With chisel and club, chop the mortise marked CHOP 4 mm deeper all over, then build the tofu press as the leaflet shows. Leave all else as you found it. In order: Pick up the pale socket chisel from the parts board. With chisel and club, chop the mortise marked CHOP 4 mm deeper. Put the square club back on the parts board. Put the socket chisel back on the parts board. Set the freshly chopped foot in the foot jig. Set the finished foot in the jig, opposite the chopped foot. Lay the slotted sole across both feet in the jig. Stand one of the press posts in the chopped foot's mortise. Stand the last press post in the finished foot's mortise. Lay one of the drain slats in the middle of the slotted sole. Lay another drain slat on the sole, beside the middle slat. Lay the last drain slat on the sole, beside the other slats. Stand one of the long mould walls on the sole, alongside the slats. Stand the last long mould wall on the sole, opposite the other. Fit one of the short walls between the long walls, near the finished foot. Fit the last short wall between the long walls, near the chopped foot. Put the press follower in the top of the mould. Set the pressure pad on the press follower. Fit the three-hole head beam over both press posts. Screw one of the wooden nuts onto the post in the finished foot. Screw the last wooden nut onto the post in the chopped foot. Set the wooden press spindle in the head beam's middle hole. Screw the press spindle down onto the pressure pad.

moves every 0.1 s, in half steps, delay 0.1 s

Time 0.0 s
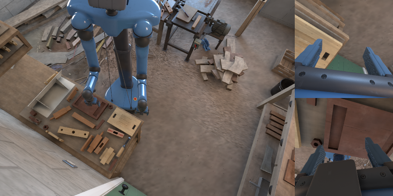C566 R397876389500600500401500511094e398843465 L508876370500600500599500489094e506841447

hold
R494482478494502500500
R486454444484504500500
R481434424478504500500
R477428420476504502500
R475426424474506502500
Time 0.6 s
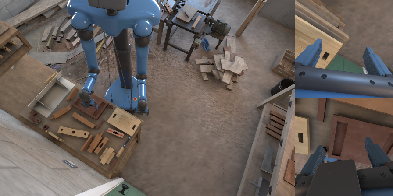C566 R394866377500599488401501513094e397841458 L508877370500600500599500489094e506841447

R474424428474506502500
R474420432476504502500 L500498502
R472418434476504502500
R470416438476506502500
R470414442476506502500
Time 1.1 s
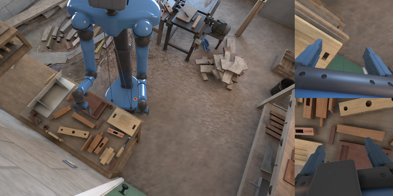C566 R386842356497593463402504518094e394833442 L507876370500600500599500489094e506841447

R470412446476506504500
R468410448476506504500
R468408452476504504500
R468406458476504504500
R468404462478506504500
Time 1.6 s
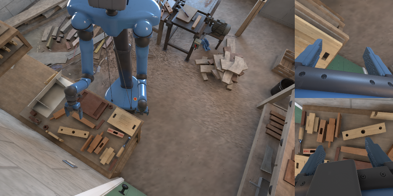C566 R378819343492584446402505522094e391827433 L508876370500600500599500489094e506841447

R468402464478506504500
R468400468476504504500
R468398472476504504500
R468398476476506504500
R468398480478506504500
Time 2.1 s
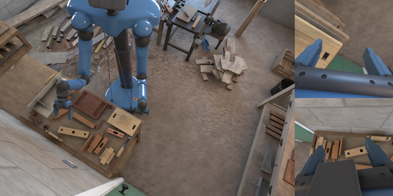C566 R368789333486568428404507526094e385815421 L507876370500600500599500489094e506841447

R476424488484504504500
R490468496
R498494498498500500500
R500500500
hold
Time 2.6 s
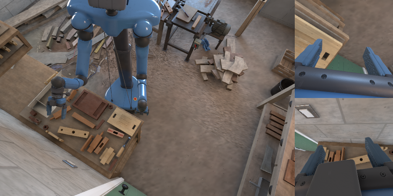C566 R365779331484562424404508527094e384810417 L507876370500600500599500489094e506841447

B502501497
B506503490
B511507480
B517510470
B523512462
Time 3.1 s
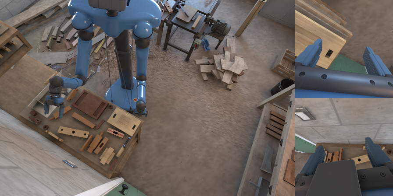C566 R357779333479562424406508532094e381811417 L502876363500600500599500483094e505841439

B527513456
B529515450
B531516446
B532516446
R500498502 B531516447
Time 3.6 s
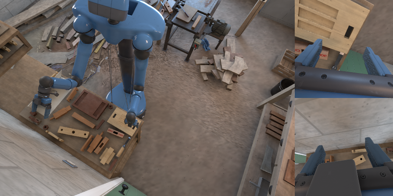C566 R333779336465562430413508549094e372811415 L480876339500600500594500465094e498841413

B528515450
B526514454
B522512462
B518510470
B512506479
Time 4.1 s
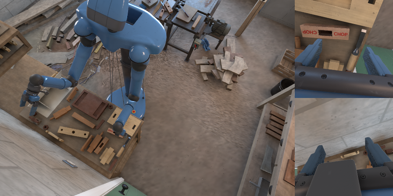C566 R314780342455563436422508562094e365811415 L460877323500600500587500451094e490841396

B506503489
hold
hold
hold
hold
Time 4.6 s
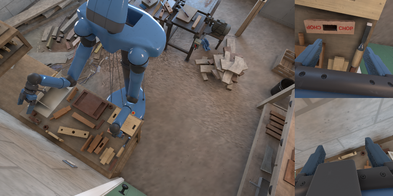C566 R311779345454562437424508564094e363811415 L456876321500600500586500449094e487841391

hold
hold
hold
hold
hold
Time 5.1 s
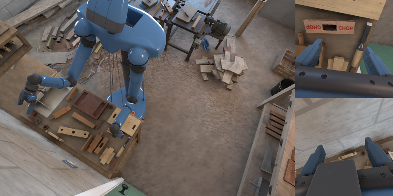C566 R311780344454562437424508564094e363811415 L456877321500600500586500449094e487841391

L500502496500484500463
L500506488500468500500
L500506484500464500500
L500506484500464500500
L500506486500462500500
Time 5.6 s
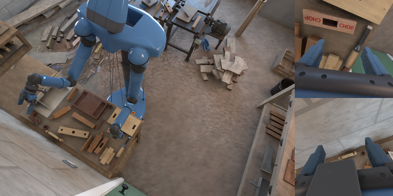C566 R311779344454562437424508564094e363811415 L456878318500600500595500469077e486840390

L502506488498462500500
L502506488498464500500
L502506488500464500500
L502506488500462500500
L502508486500462502500
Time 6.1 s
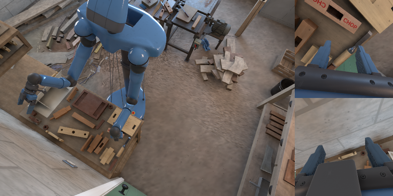C566 R311779345454562437424508564094e363811415 L457880315500600500600500504057e486839387

L502508486500464502500
L502508488500464500500
L502506490500464500500
L502506490500464500500
L502506488498464500500
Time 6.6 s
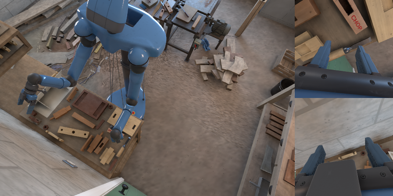C566 R311779344454562437424508564094e363811415 L457882311500600500591500542057e486838384

L502506488498464500500
L502506488500462500500
L504506488500462500500
L504508488500464500500
L502506488500464500500
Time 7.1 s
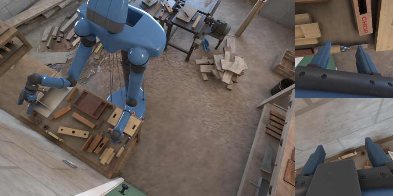C566 R311779344454562437424508564094e363811415 L458884308500600500570500571057e485837382

L502506488500464500500
L504506488500464500500
L504506490500464500500
L502506490500462500500
L502506490500462500500
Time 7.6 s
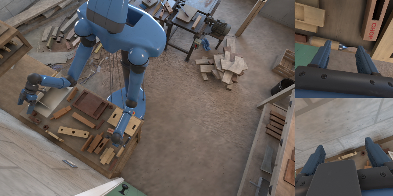C566 R311779344454562437424508564094e363811415 L459886305500600500544500590057e485836380

L504506488498464502500
L504506488498464502500
L504508490500464500500
L504506490500464500500
L504506490500462500500
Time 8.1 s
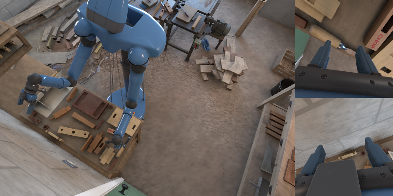C566 R311779344454562437424508564094e363811415 L460888301500600500511501599057e485835378

L504506490500462500500
L504506490500464500500
L504506490500464500500
L504506490500464500500
L504506490500464500500
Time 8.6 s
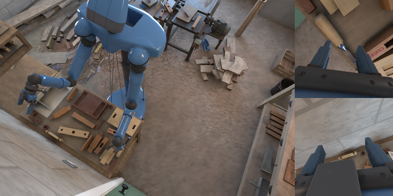C566 R311779344454562437424508564094e363811415 L461890298500600500472500596057e485833375

L504506490500464500500
L504506490500464500500
L504506490498462500500
L506506492498462500500
L506506492500464500500
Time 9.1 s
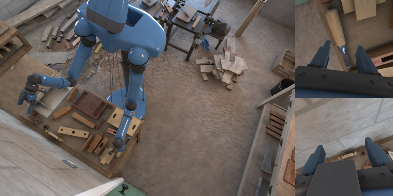C566 R311779344454562437424508564094e363811415 L462892296500600499440500580057e485832373

L504504490500464500500
L504504490500464500500
L506506492500464502500
L506506492500466502500
L502502496500478500500
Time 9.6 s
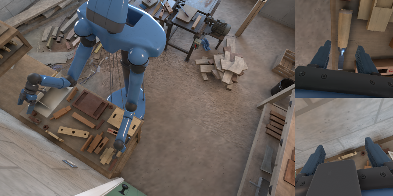C566 R311779344454562437424508564094e363811415 L463894293499600500418500557057e485831371

hold
hold
hold
L500528502
L502556502
L502556502
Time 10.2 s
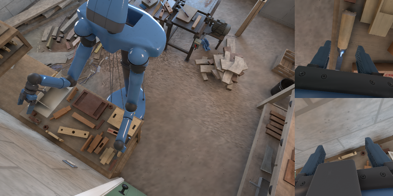C566 R311779345454562437424508564094e363811415 L463898293500600500415500552057e485831370

L500542500
L500536500
L500534500
L500520500
hold
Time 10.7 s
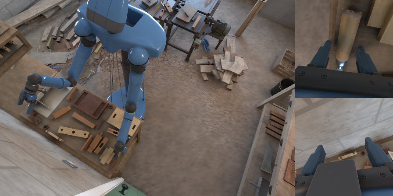C566 R311779344454562437424508564094e363811415 L464909293500600500415500552057e484829367

hold
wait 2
L500500502500500500460
L500500500500500500460
L500500500500500500460
hold
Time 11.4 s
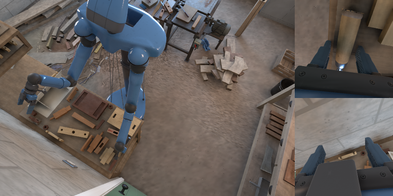C566 R311779344454562437424508564094e363811415 L463910293499600500415500552043e484829368

L500498502500500500460
L500498500500500500470
hold
hold
L500494500
L500484502
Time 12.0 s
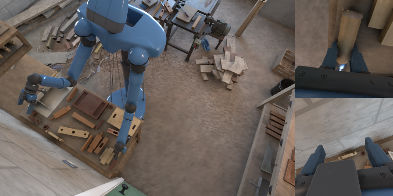C566 R311779344454562437424508564094e363811415 L463909293500600500415500552030e484829368

L500468502
L500452500
L500456500
L502478500
hold
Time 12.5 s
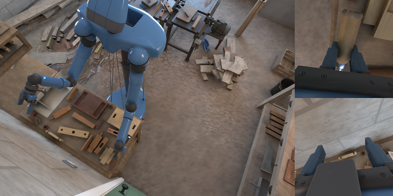C566 R311779345454562437424508564094e363811415 L464901293500600499415500552030e485831370

L500498500
hold
hold
R506532494500508486474 L492468470490502502500
R512566488500516474500 L482436438480506504500
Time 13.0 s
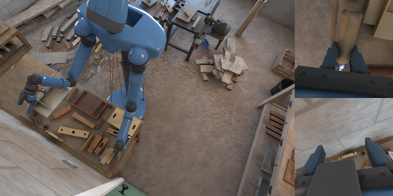C566 R311782344455564438425511566094e364811415 L463899291499600497415501553030e485830369

R514582484502520470500 L479422424476508506500
R516584486502520470500 L480432432478508506500
R518584488502520470500 L488456456486504504500
R520584492502520472500
R522582496504522472500
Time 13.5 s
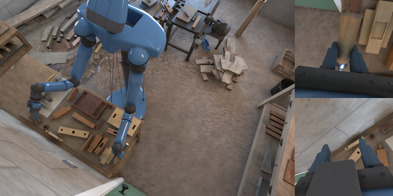C566 R315803340463576447443527578068e368815417 L459885277495598482418506556030e484827364

R524582498504522472500
R524584500506524474500
R526586502506524476500
R528586504506524476500 L500498500
R530586508508526476500
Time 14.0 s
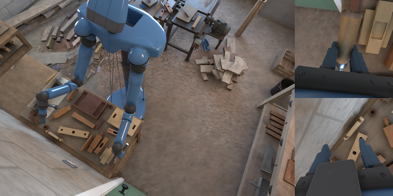C566 R322827340472586458469534589068e372821420 L459885277495598482418506556030e484827365

R530584512508526478500
R532584516510526478500
R534584518510528480500
R536584520510528480500
R536582522512528482500
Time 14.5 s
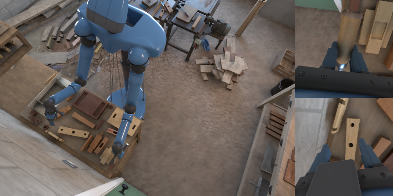C566 R331851343482594472500528596068e377825423 L459885277495598482418506556030e484827364

R536582526512528482500
R538580528512528484500
R540580532514530486500
R540578536514530488500
R540578540516530488500
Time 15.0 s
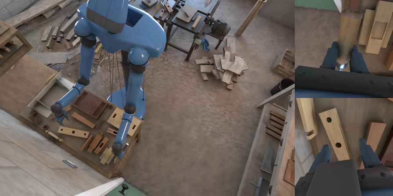C566 R342876352492599490533513593068e383830428 L459885277495598482418506556030e484827364

R542578542516530488500
R540572540514528490500
R524542526508516494500
hold
hold
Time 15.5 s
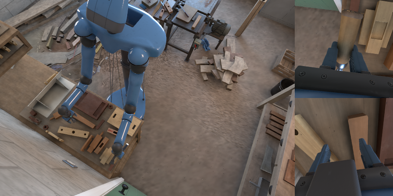C566 R350890360498600500551501586068e386833431 L459885277495598482418506556030e484827364

R500498500500500500500
hold
B495506501
B488515502
B481524502
B479528503
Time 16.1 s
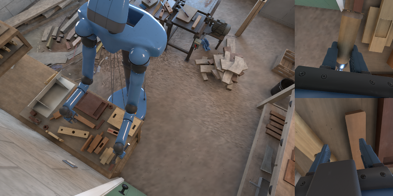C566 R354891360499600501551500586068e389833432 L464885277496598482417507556030e488827365

B479526503
B484520503
B492510501
hold
hold
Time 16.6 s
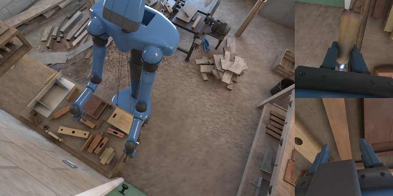C566 R370889361498600500550501587068e404833433 L481885279494598482417505555030e503827367

hold
hold
R510494502 L510496502
hold
hold
